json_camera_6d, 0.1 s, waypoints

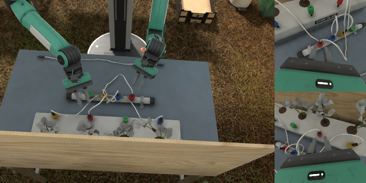R -230 46 1022, 20 89 41, -89 34 -30, 25. L -2 -29 1153, -41 82 40, -80 -54 27, 25. Base. Camera 1122, 7 -47 -88
{"right": {"position": [-0.230, 0.046, 1.022], "rotation": [0.411, 0.308, -0.858, -0.890, 0.339, -0.305], "gripper": 0.025}, "left": {"position": [-0.002, -0.029, 1.153], "rotation": [-0.436, 0.207, -0.876, -0.800, -0.535, 0.272], "gripper": 0.025}, "base": [0.000, 0.000, 0.000]}

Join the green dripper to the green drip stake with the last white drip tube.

{"right": {"position": [-0.280, -0.017, 1.052], "rotation": [0.612, 0.424, -0.667, -0.786, 0.417, -0.456], "gripper": 0.025}, "left": {"position": [0.019, -0.073, 1.155], "rotation": [-0.642, 0.271, -0.717, -0.699, -0.591, 0.403], "gripper": 0.025}, "base": [0.000, 0.000, 0.000]}
